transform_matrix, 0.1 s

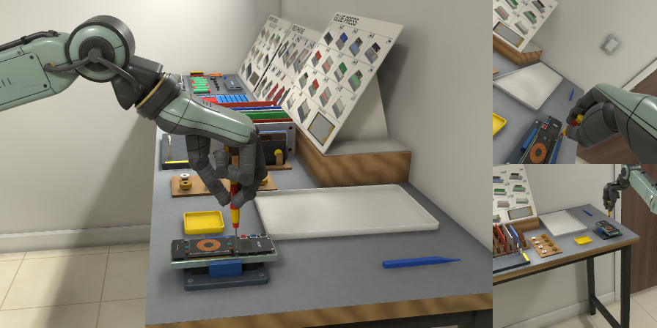R 568 -219 136, 14 -4 -99, 89 -43 15, 1, tips 22 45 148, 31 67 150, 8 62 149, -14 51 70. Base. Camera 245 -787 425, 49 80 -35, 85 -52 0
matrix: 0.428 0.892 0.144 0.568 0.903 -0.427 -0.040 -0.219 0.026 0.147 -0.989 0.136; gripper: 0.001; thumb: 0.022 0.045 0.148; index: 0.031 0.067 0.150; middle: 0.008 0.062 0.149; ring: -0.014 0.051 0.070
base: 0.000 0.000 0.000

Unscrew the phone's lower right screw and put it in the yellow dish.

matrix: 0.218 0.964 0.151 0.567 0.976 -0.220 -0.003 -0.221 0.030 0.148 -0.988 0.134; gripper: 0.000; thumb: 0.023 0.050 0.146; index: 0.029 0.060 0.148; middle: 0.008 0.063 0.149; ring: -0.014 0.050 0.070
